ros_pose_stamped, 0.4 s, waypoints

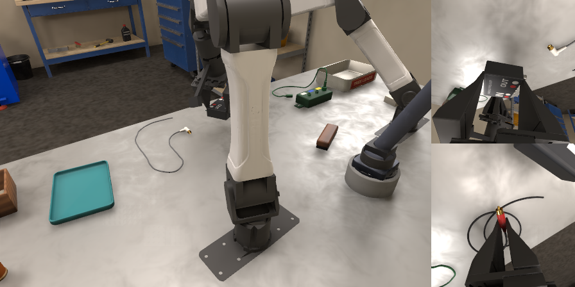R 431 -9 46, 8 16 -98, 48 86 18, 10. L 362 140 100, 14 -37 -92, 92 39 -1, 59. Camera -179 548 437, 67 -49 -56, -61 -79 -4
right_pose: {position: {x: 0.4312, y: -0.0093, z: 0.0464}, orientation: {x: 0.252, y: 0.963, z: 0.090, w: 0.018}}
right_gripper: {position: 0.0097}
left_pose: {position: {x: 0.3621, y: 0.1395, z: 0.1005}, orientation: {x: 0.542, y: 0.816, z: -0.115, w: 0.164}}
left_gripper: {position: 0.0592}

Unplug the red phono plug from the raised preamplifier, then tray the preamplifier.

right_pose: {position: {x: 0.4301, y: -0.0128, z: 0.0461}, orientation: {x: 0.262, y: 0.962, z: 0.078, w: 0.018}}
right_gripper: {position: 0.0000}
left_pose: {position: {x: 0.3616, y: 0.1406, z: 0.1001}, orientation: {x: 0.540, y: 0.819, z: -0.113, w: 0.160}}
left_gripper: {position: 0.0492}
